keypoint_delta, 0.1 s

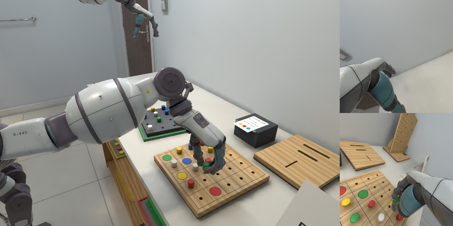R 91 421 482, 0 100 1, 77 1 -64, 9, tips 21 44 152, 34 73 154, 8 75 154. L -139 172 1278, 0 100 0, -77 0 -64, 119, tips 22 14 152, 30 -130 154, 6 -130 154. Camera 512, -1 47 88, 100 3 0

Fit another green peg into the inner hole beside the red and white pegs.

R499503500508499494494499506t500512497i499495499m500493497 L500500500
